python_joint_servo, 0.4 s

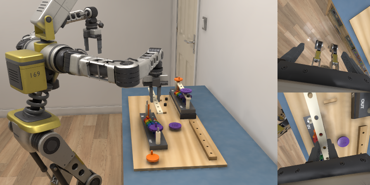R joints 78 90 -76 116 -89 92 -24, 339 -409 135, 0 0 -100, 77 -63 0, 21. L joints 114 35 -86 104 -67 102 -108, 387 116 290, 0 0 -100, 0 -100 0, 110. Torso joints 376. Base. Camera -598 -1260 610, 66 67 -33, 71 -70 -1
right.servo_j([1.369, 1.565, -1.321, 2.026, -1.551, 1.610, -0.425])
right.gripper.move(0.021)
left.servo_j([1.983, 0.613, -1.506, 1.818, -1.162, 1.772, -1.882])
left.gripper.move(0.110)
torso.move(0.376)
base.move(0.000, 0.000, 0.000)

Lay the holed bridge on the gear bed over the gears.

right.servo_j([1.418, 1.863, -1.400, 2.110, -1.518, 1.570, -0.652])
right.gripper.move(0.000)
left.servo_j([1.982, 0.613, -1.507, 1.818, -1.164, 1.771, -1.882])
